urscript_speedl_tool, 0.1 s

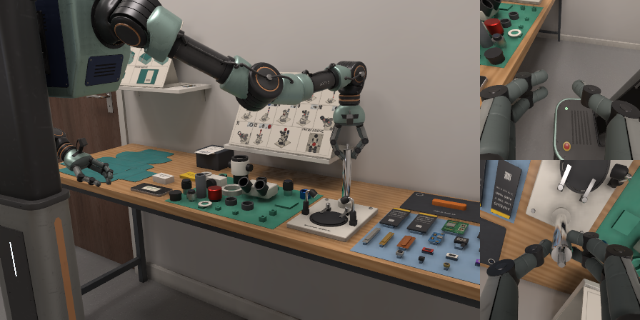R 309 352 1291, 1 100 0, -99 1 15, 17, tips 0 -18 146, 12 17 147, -12 17 147. L -447 430 1350, 77 47 -43, -48 0 -88, 30, tips 0 24 145, 12 -23 146, -12 -23 146. Base. Camera 532, -1 27 96, 100 3 0

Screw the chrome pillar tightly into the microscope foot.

speedl(in_tool([0.000, 0.000, 0.000, 0.00, -0.07, 1.94]), a=5) # right
rq_move(255) # right
set_thumb([0.000, 0.085, -0.083]) # right
set_index([0.000, -0.074, -0.053]) # right
set_middle([0.000, -0.074, -0.053]) # right
speedl(in_tool([0.000, 0.000, 0.000, 0.00, 0.00, 0.00]), a=5) # left
rq_move(195) # left
set_thumb([0.000, 0.000, 0.000]) # left
set_index([0.000, 0.000, 0.000]) # left
set_middle([0.000, 0.000, 0.000]) # left
set_base([0.000, 0.000, 0.00])
